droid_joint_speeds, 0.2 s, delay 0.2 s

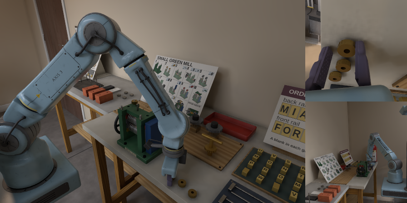R joints 37 41 -13 108 6 38 -10, 398 -359 866, 0 0 -100, 87 49 0, 38. Torso joints 517. Base. Camera 0 -670 1369, 64 64 -42, 71 -71 -1

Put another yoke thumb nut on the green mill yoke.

[0.00, 0.00, 0.00, 0.00, 0.00, 0.00, 0.00, 1.00, 0.000, 0.000, 0.000, 0.00]
